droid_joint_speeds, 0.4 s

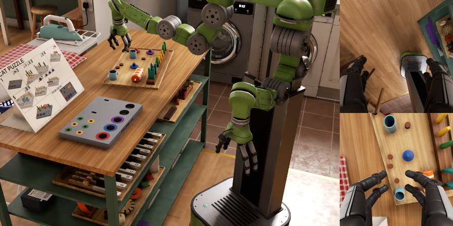R joints 66 27 64 17 124 126 -53, 275 -740 154, -13 -18 -98, -51 86 -9, 39, tips 18 -28 146, 18 28 147, -18 28 147, -18 -28 147. L joints 18 -33 96 55 74 -164 146, 424 309 127, 0 0 -100, 0 -100 0, 126, tips 18 74 147, 18 -74 147, -18 -74 147, -18 74 147. Torso joints 725. Base. Camera 1283 1082 1016, -50 -68 -53, -81 59 1

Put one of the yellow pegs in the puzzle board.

[0.35, -0.27, 0.18, 0.08, -0.05, -0.19, -0.43, 0.69, 0.000, 0.000, 0.000, 0.000, 0.000, 0.000, 0.000, 0.000, 0.000, 0.000, 0.000, 0.000, 0.00, 0.00, 0.00, 0.00, 0.00, 0.00, 0.00, 0.00, 0.000, 0.000, 0.000, 0.000, 0.000, 0.000, 0.000, 0.000, 0.000, 0.000, 0.000, 0.000, 0.000, 0.000, 0.000, 0.000]
